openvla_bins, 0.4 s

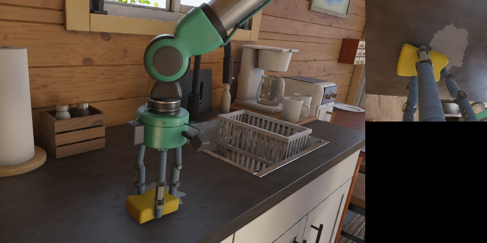R -54 166 621, -9 95 31, -14 -32 94, 61. Camera 524, 8 -95 -30

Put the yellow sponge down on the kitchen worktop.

171 120 168 128 128 128 120
